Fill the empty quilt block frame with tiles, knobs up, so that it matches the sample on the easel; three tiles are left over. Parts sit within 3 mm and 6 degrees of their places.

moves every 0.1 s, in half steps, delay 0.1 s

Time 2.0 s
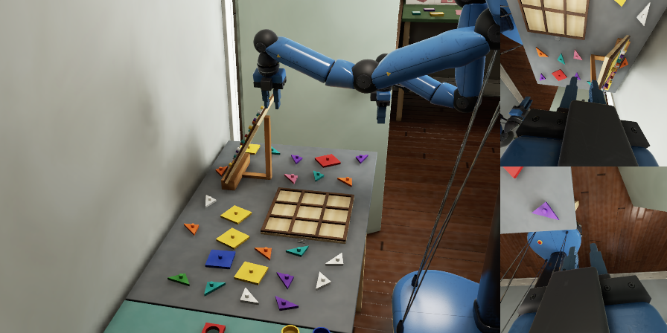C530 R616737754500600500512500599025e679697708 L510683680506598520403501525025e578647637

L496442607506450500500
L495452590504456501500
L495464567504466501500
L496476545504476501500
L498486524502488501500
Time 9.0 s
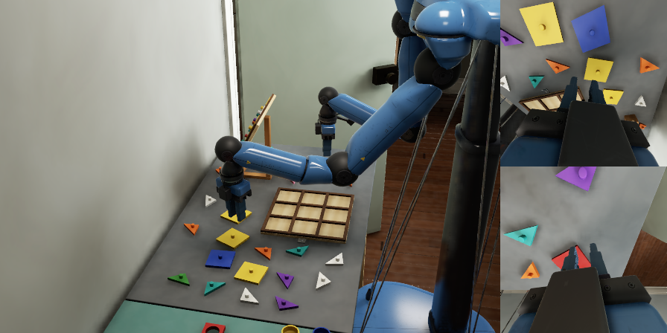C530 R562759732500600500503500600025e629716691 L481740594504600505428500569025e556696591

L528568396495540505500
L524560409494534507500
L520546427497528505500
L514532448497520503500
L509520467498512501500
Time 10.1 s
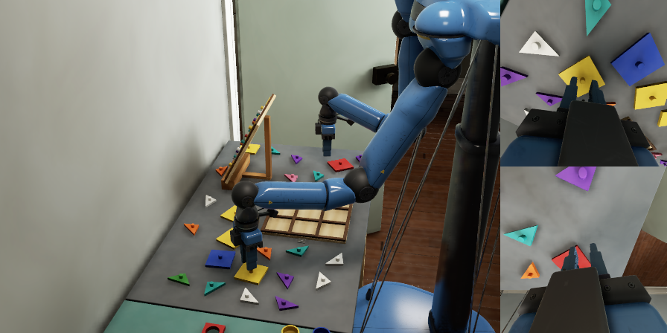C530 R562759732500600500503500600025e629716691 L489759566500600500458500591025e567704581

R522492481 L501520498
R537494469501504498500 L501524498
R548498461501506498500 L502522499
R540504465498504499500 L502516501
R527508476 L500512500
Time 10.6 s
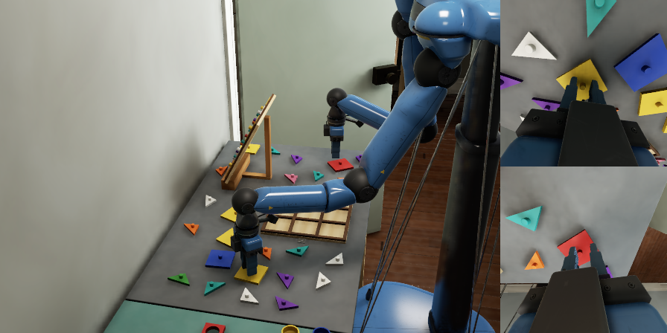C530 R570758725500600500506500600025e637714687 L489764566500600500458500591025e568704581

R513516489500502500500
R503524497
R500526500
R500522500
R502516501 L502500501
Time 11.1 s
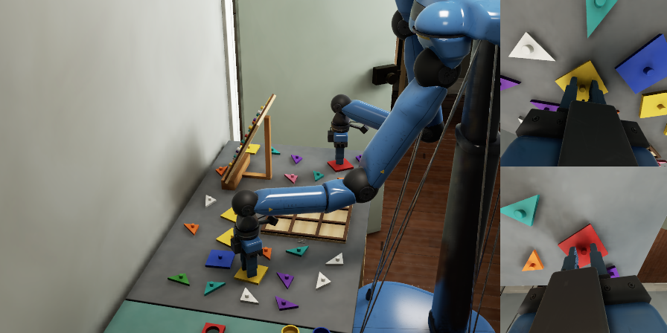C530 R573763722501600500507500600025e642713685 L489765566500600500458500591025e567704581

R502512501500500500475 L502500501500500500475
hold
hold
hold
hold
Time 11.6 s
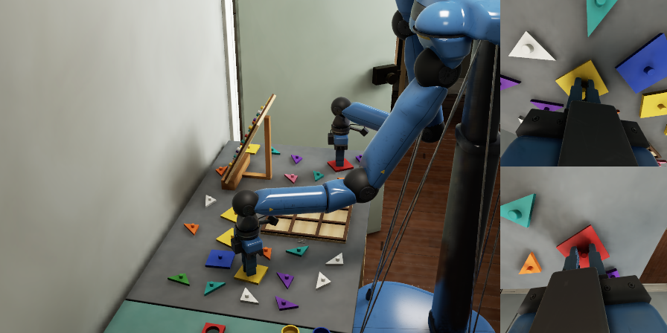C530 R573765722500600500507500600014e643713684 L489765566500600500458500591011e568704581

hold
L500496500
L500482500
L502468501
L510464509
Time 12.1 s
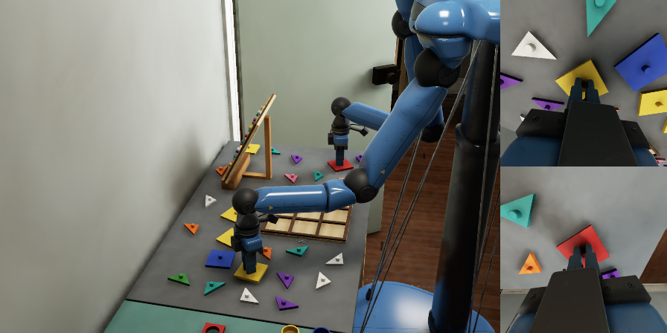C530 R573765722500600500507500600010e643713684 L489763566500600500458500591010e568704581

L524466519500498500500
L543470532498496499500
L558476545500496500500
L578486558501494498500
L592496568501494498500
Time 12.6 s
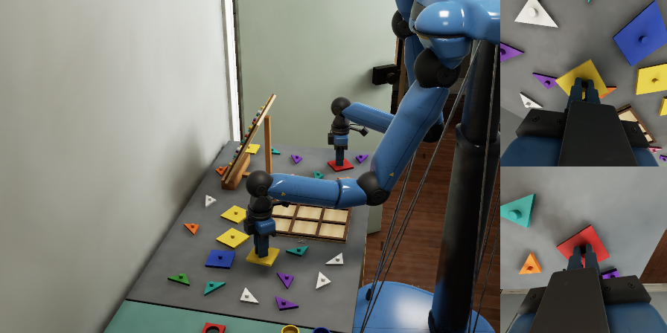C530 R573765722500600500507500600010e643713684 L500754575499600500455500589010e577709584

L597500571501494498500
L598500574501492498500
L598502574500492500500
L597502571500494500500
L599502572502494499500
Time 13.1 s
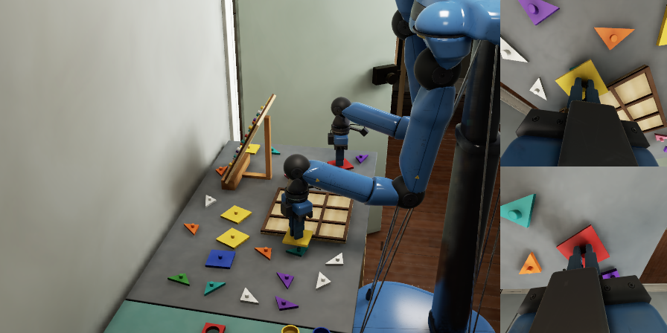C530 R573765722500600500507500600010e643713684 L527754595499600499449500586010e602716589

L595502571502492499500
L582500563501494498500
L569502552501496498500
L548510536499496498500
L531516523495496495500
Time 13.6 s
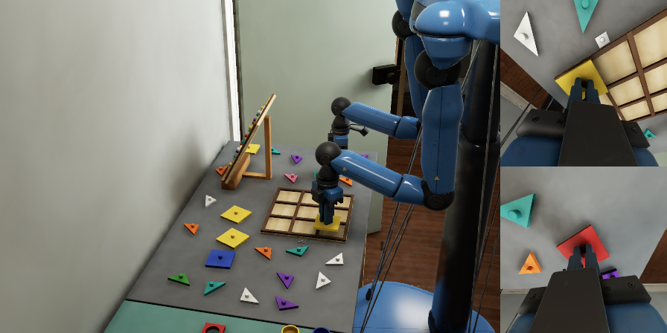C530 R573765722500600500507500600010e643713684 L549755611500600499445501583010e621716586

L516520509493498494500
L506520502493500496500
L500512500497500497500
L500504500
hold
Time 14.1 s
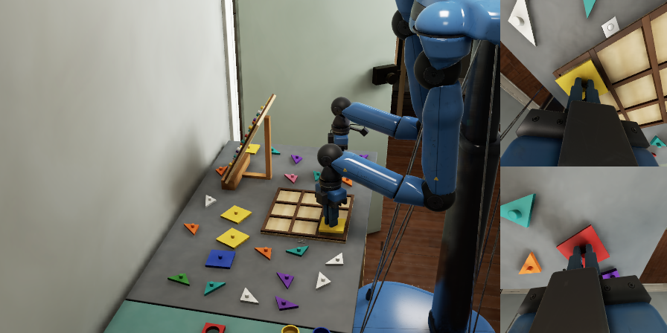C530 R573765722500600500507500600010e643713684 L552759613504600494444507583010e622716585

hold
L501504498
L501510498499500502500
L501510498
L500508500
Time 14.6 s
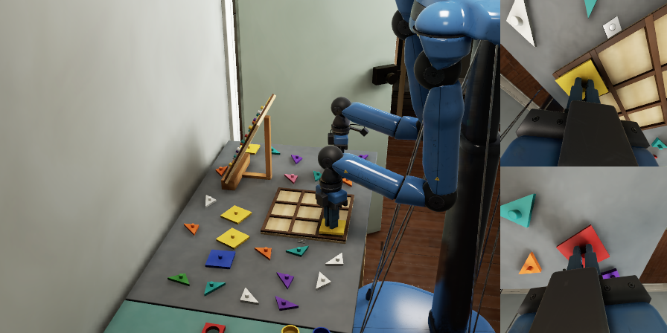C530 R573765722500600500507500600010e643713684 L553760613503600494444507583010e623715584

L497504503
L496500507
L497500505504500501500
L499502504507500504500
L499504502509500506500
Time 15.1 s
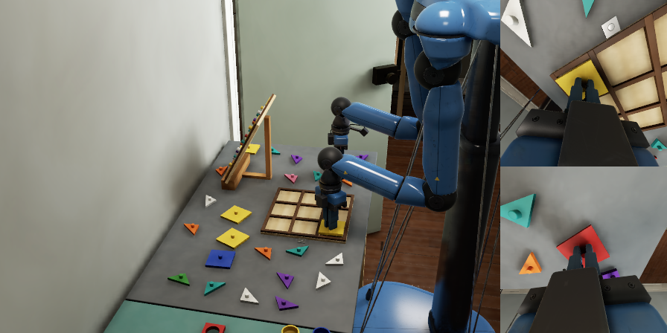C530 R573765722500600500507500600010e643713684 L552761613502600495444505582010e623715584

R500500500 L499504502507500504500
L500508500
L501510498502500501500
L501506498
hold
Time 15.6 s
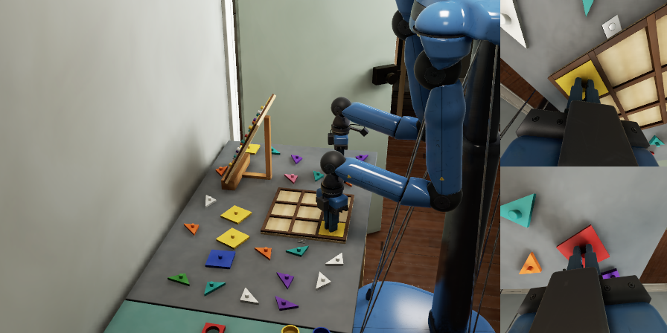C530 R573765722500600500507500600010e643713684 L552763613500600500444500583010e626715583

hold
R500484500 L500502500500500500514
R499468498 L500500500500500500508
R495462486500496500500
R489464472500490500500 L500498500
R479470453500482500500
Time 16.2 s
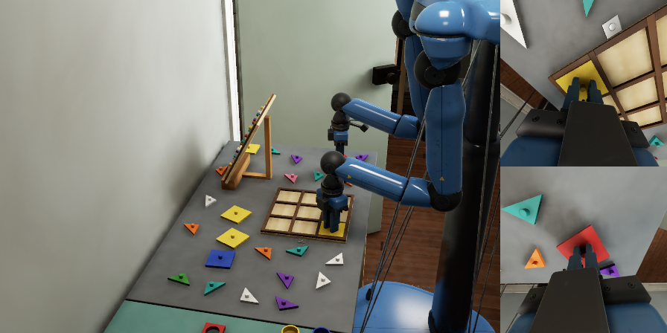C530 R572760721500600500505500600010e643713685 L552763613500600500444500583018e626715583

R470476434498476501500 L500494500
R461486415498470501500 L500484500
R455494399498466501500 L499474498500500500507
R453500390498464499500 L493472488500498500500
R453500390498462501500 L482474474500496500500
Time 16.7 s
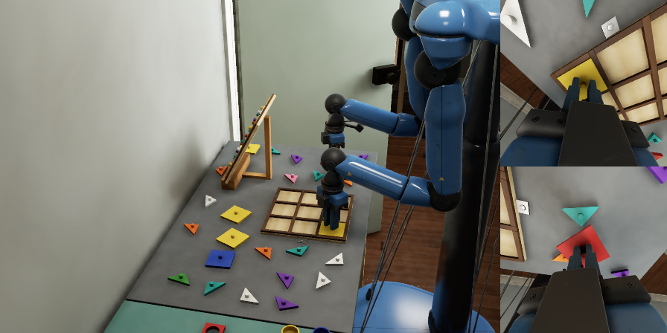C530 R564754701500600501481499598010e641714695 L552760613500600500444500583018e625715584

R452500392498462501500 L468484456500494500500
R452500392498462501500 L456494439500490500500
R451500390498462501500 L443498419500486500500
R451500390498462499500 L435500404498484499500
R451500390498462499500 L430500398498484499500
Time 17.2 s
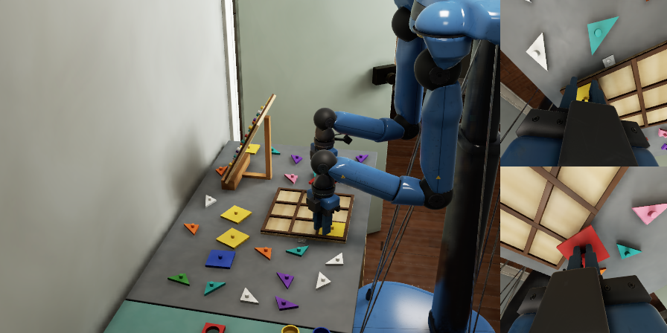C530 R551755671499600500447499585010e624716698 L542756599500600500437499578025e619716588

R452500392498464501500 L430500398500484500500
R459498406498468501500 L430500398500484500500
R467500423496474499500 L432500399498484499500
R477508446495480497500 L441500412498486501500
R486514465495488497500 L451502429498488501500
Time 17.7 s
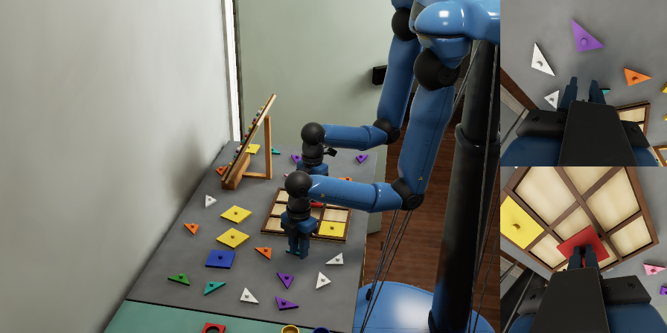C530 R539755644500600499423500564010e605714686 L523756571501600501426500567025e599715586

R494518482493494496500 L463508451498490501500
R500518494493498494500 L477514469
R502510501 L490510485500498500500
hold
R499500502
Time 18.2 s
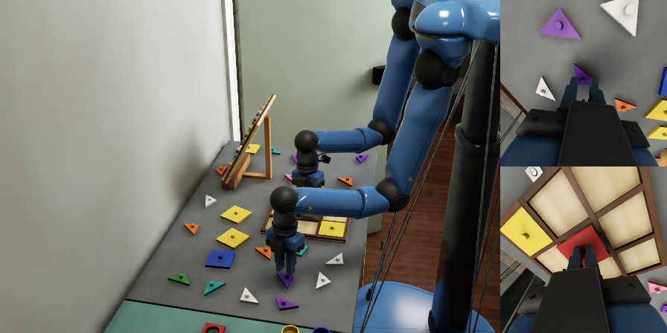C530 R537759639504600494420507559010e602713684 L514758558500600500421500561025e589713582

hold
hold
hold
R501504498 L500512500
R503510497 L502524501
R502510499 L502526501
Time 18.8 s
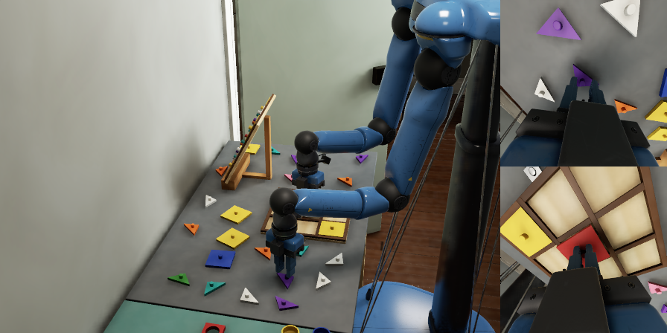C530 R537760639504600494420507559010e602713685 L514760558500600500421500561025e589713582

R499506502 L502522499
R497504505 L502516501
R495502509 L500512500498500501475
R496500507503500503500 L500506500
R499500504507500504500 L500502500500500500500
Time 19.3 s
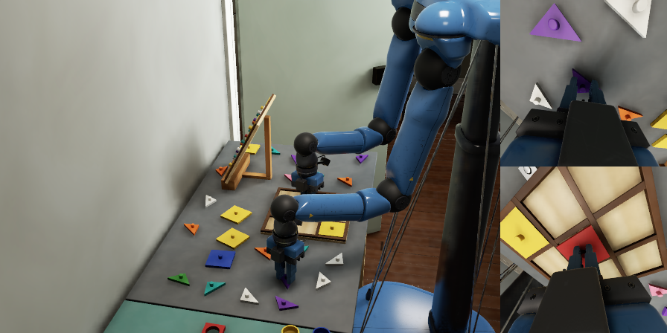C530 R537761640504600494420507559010e602713685 L514765558500600499421500561025e590713582

R499504502509500505500
R499506502509500505500
R502508501
R502510499
R502508499
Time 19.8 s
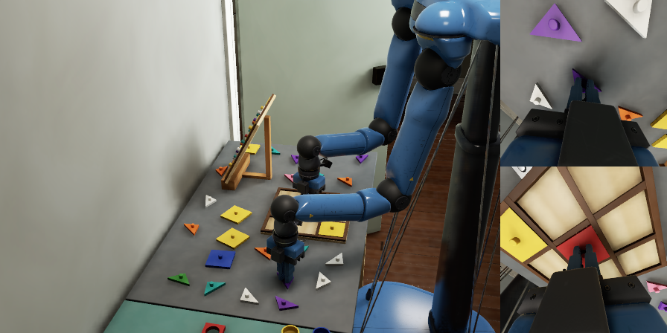C530 R537763639501600500420501560010e603713684 L514765558500600500421500561010e590713582

hold
hold
R500502500500500500514 L500488500
R500500500500500500508 L499474502
L502468509500502500500
L503468519500506500500
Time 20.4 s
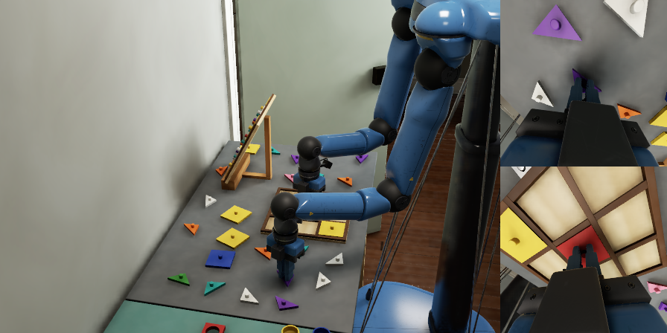C530 R537763639500600500420500560020e603714684 L514763558500600500421500561010e590713582

R502498501 L506472531501510498500
R502494501 L510476542501512498500
R500484500 L512482557502516501500
R500474500500500500507 L512486570502520501500
R508470510500506500500 L516492581501524498500
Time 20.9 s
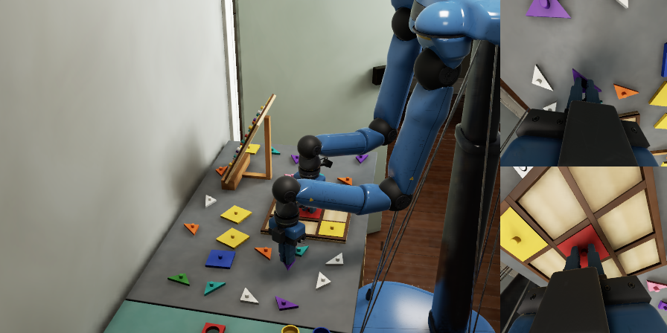C530 R537762639500600500420500560018e603714684 L516755568500600500428500569010e593714585

R518472526500512500500 L518496590501526498500
R529484545500522500500 L518500594502528499500
R544496561500532500500 L518500594502528499500
R556500579502540501500 L518500594502526499500
R564500594502546501500 L517500591502526499500
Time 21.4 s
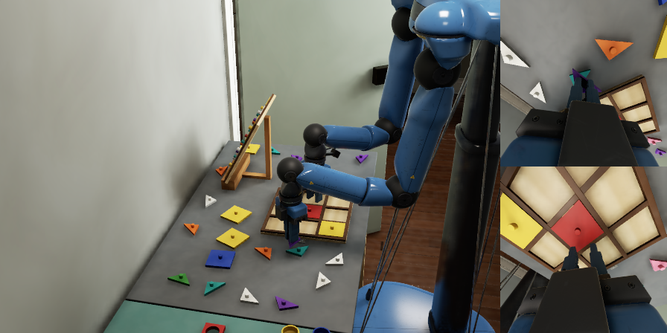C530 R544756649500600500431500572025e610715690 L521755593501600500448501585010e598715589

R569500599500550500500 L517500583502526499500
R569500599501550498500 L515500574502522499500
R567500599501550498500 L511502561502518499500
R565502596500550500500 L508506548502514499500
R558502584502544501500 L505512535504510501500
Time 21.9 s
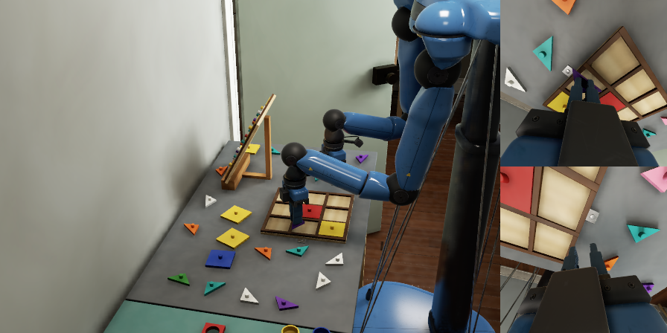C530 R562756676500600499471501596025e636715702 L525755615503600500468500595010e598715593

R548504569502534499500 L505516522506506502500
R535512549502524499500 L503518511508504502500
R520518532502516501500 L499516504508502502500
R508514517502508501500
L500502500
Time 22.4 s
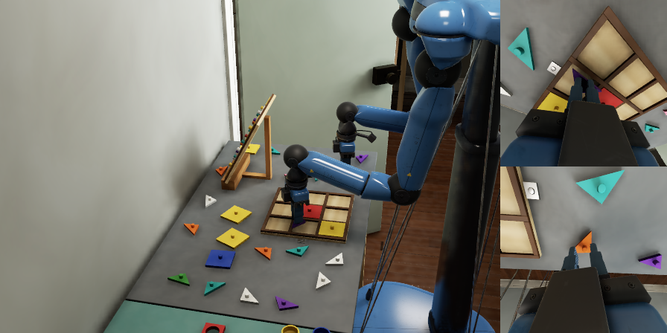C530 R574758693500600499501501600025e653710699 L526759620502600506474495596010e600715593

hold
L500500500
R502500499 L500500500
R505510497 L500504500
R506520493 L500508500
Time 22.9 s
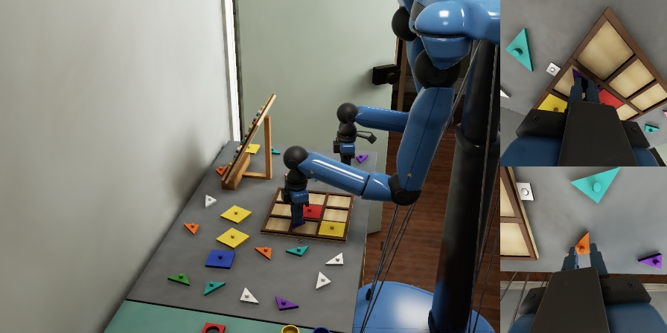C530 R574759693500600500502500600025e653710699 L526759620501600506474495596010e600715593

R503524495 L500510500
R503522497 L500508500
R501518498 L499504498
R500512500500500500475 L499500496
L499500496495500503500
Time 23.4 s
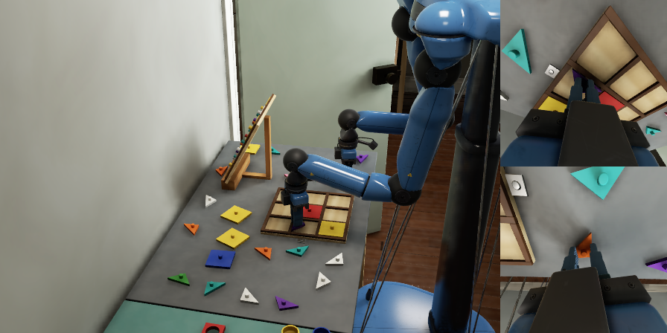C530 R575765692500600500502500600025e655710700 L526762620502600506474495596010e600715593

L501502498493500504500
R500500500 L501502502491500502500
L501502502491500502500
L498506501
L497510503
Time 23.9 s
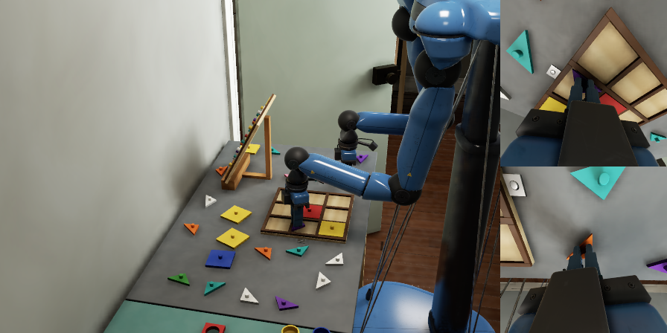C530 R575765692500600500502500600010e655710700 L526762620499600500474500596010e601715593

hold
hold
R500484500 L498500501500500500515
R498468499 L498500501500500500508
R490464489500494500500
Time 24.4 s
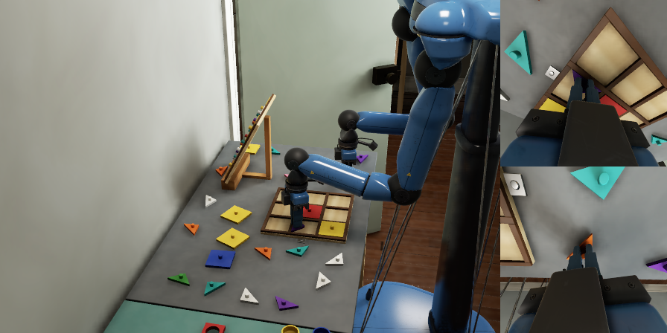C530 R575764692500600500502500600010e655710700 L526763620499600499474501596010e600715593

R479464478500488500500 L500498500
R465470462499480502500
R450478447499472502500 L500496500
R438486432499464502500 L500484500
R426494420498456501500 L499474498500502500507
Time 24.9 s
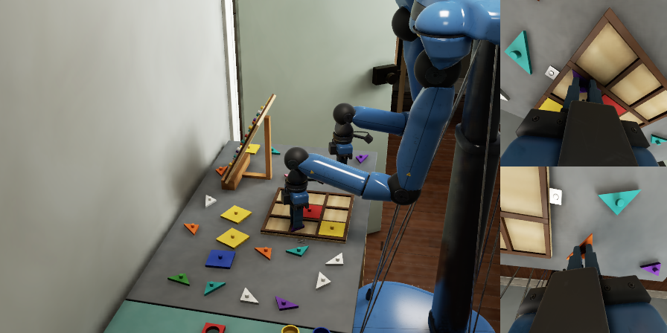C530 R568755684499600501487499599010e644713702 L526763620499600499474501596018e600715593

R421498415498454501500 L498470483500510500500
R421498415498456501500 L500474463501524498500
R433498426497460503500 L499484435501544498500
R446500440497468503500 L498494415500558500500
R462508457501478504500 L498500406500564500500
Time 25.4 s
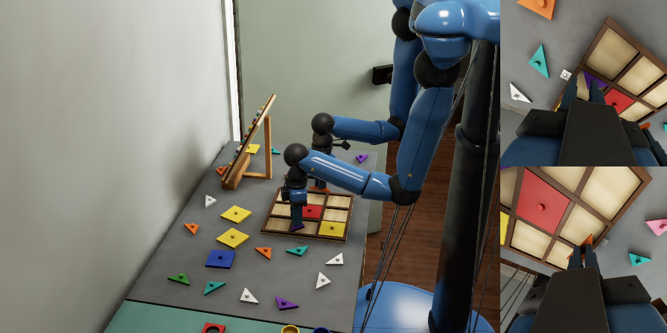C530 R547754662498600499448500585010e619716695 L525756612500600500493500600025e601715592

R476516475505486505500 L497504410500562500500
R488520491505492505500 L498512429498550499500
R496520499505498505500 L500518454498532499500
R499512502 L502512478498516499500
hold
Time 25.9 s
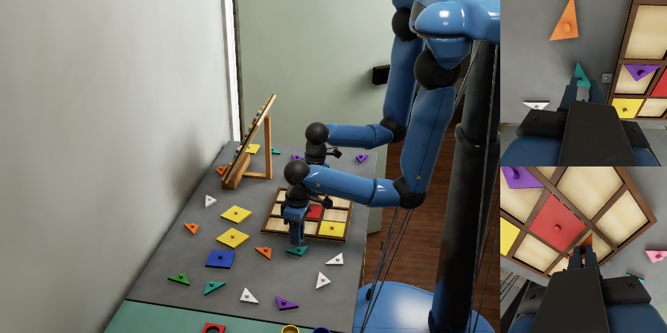C530 R541759655494600502438495578010e613716692 L525758591500600500541500591025e603716589

L500500500
R500500500
hold
R500506500500498500500 L500510500
R501510498 L500520500
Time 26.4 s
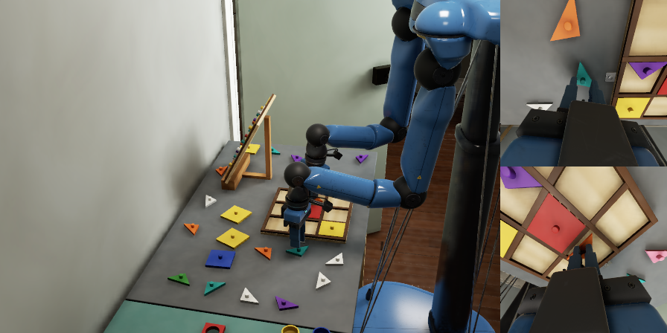C530 R541759655493600502438494578010e613716692 L525759590500600500543500590025e603716589

R500510500 L502524501
R500506500 L500522500
R502504499 L500518500
R504502499 L500512500500500500475
R504500501499500496500
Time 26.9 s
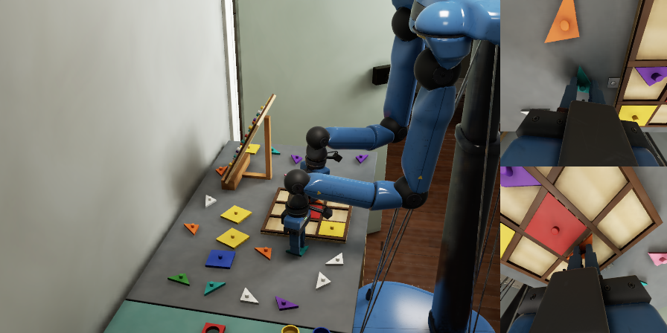C530 R541762655493600502437494578010e614716692 L525765590500600500543500590025e604716589

R500500500498500491500
R500502500499500489500
R500502500498500491500
R499506498
R499510496
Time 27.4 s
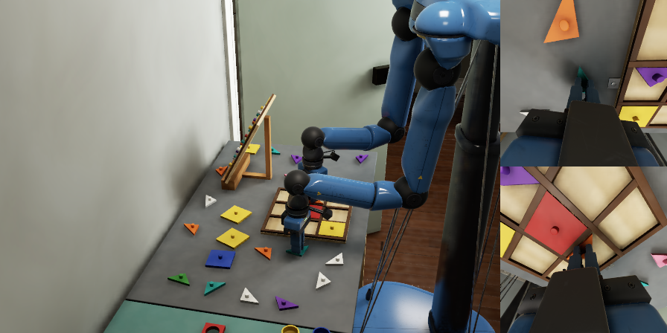C530 R541762655500600501437500578010e611716691 L525765590500600500543500590011e604716589

hold
hold
R500502500500500500515 L500488500
R500500500500500500508 L500476500
L503470505500502500500
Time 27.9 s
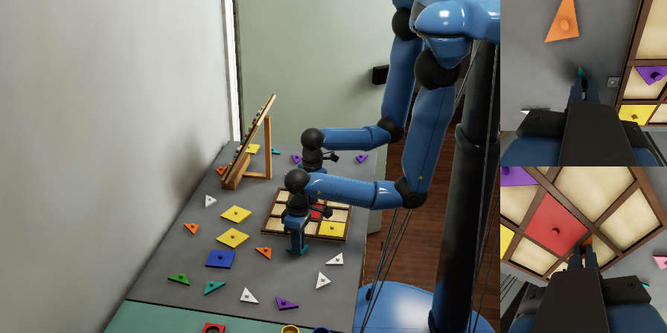C530 R541763655501600501437500578010e611715691 L525764590500600500543500590010e604716589

R500498500 L508472510500504500500
L514474518500506500500
R500494500 L519476528501508498500
R500484500 L524480535501510498500
R499474502500500500507 L530484543501514498500
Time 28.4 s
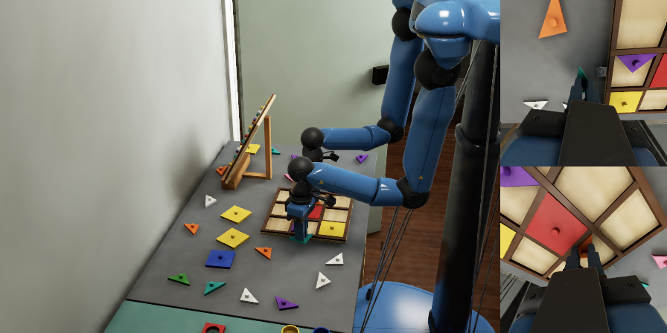C530 R541762655500600501437500578018e611715691 L528756596500600500548500588010e605716589

R498470514 L539490556499516498500
R498472531 L545496566499518498500
R496484555 L548498569501522498500
R493496579 L547500571501522498500
R490500601 L547500571499520498500
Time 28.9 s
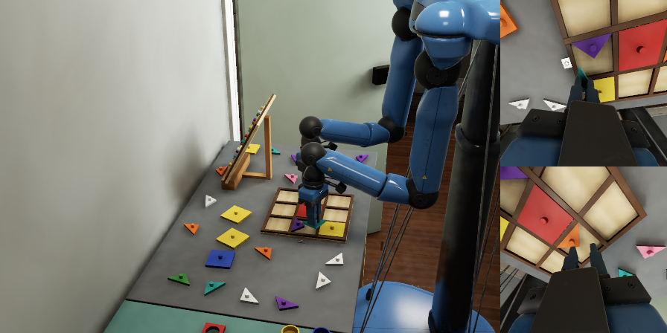C530 R540756664500600500437500578025e611716692 L540754612501600498563501578010e611716589

R489500617 L548500569499520498500
R489500625 L546500568501520498500
R489500627 L546500568501520498500
R487500625 L540502558501518498500
R487500627502498501500 L533502548501516498500
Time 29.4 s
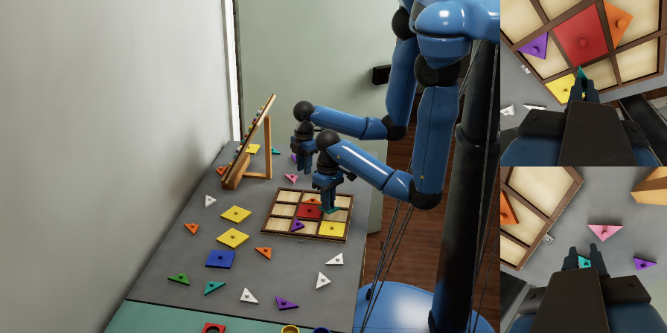C530 R537756697500600500437501578025e615716696 L553754631502600496577501564010e614716588

R487500627 L525506540501512498500
R488500623 L521510530501508498500
R490500609 L515512523501506496500
R491502589 L510514515503504495500
R494510562 L506514508503502495500
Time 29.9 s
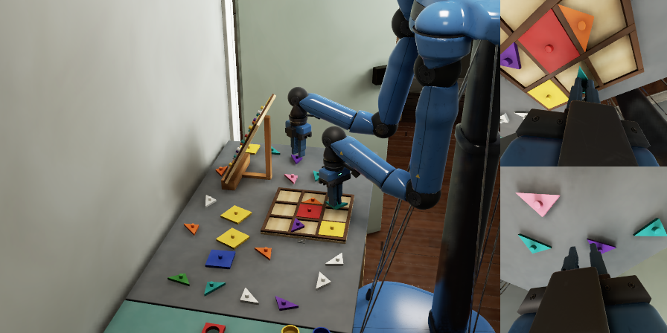C530 R534756729500600499436501577025e607715701 L559757640504600496582499557010e613716589

R495516540 L502514501503500497500
R497510520 L500508500
L500502500
R500500500
hold
R500502500 L500500500
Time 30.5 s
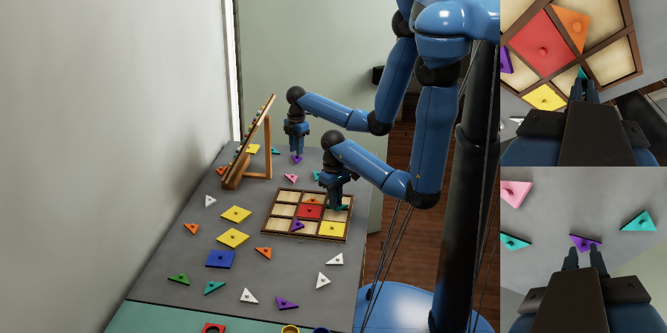C530 R533759737500600500436500577025e604714704 L559759641506600498582496556010e613716589

R500512500 L500506500
R499520498 L501510498501500498500
R499524498 L501508498
R498522499 L500506500
R500518500 L498504501
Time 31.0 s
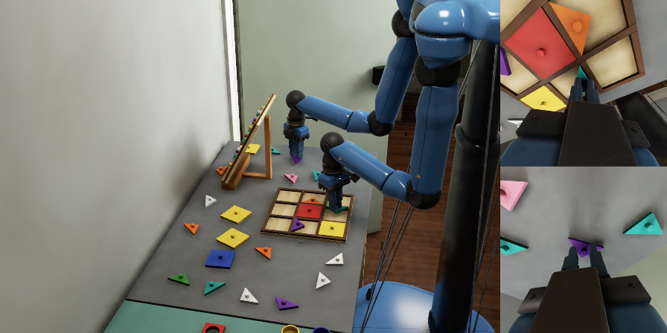C530 R533763737500600500436500577025e605714704 L559761641507600498582495556010e613716588

R500512500500500500475
L498500501501500504500
L500502500502500509500
L500502500504500509500
L500502500502500509500
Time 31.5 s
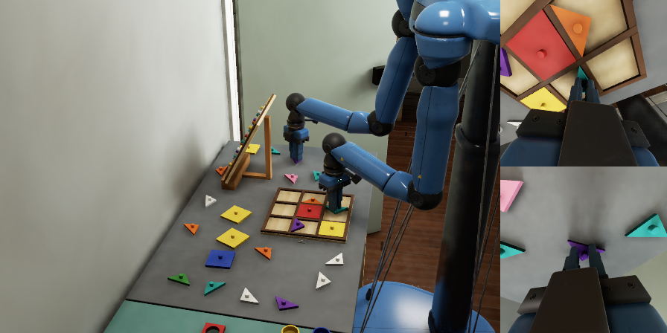C530 R533765737500600500436500577014e605714704 L559762641503600499583498556010e614716588

L501506502
L503510503
hold
hold
R500484500 L502502501500500500515
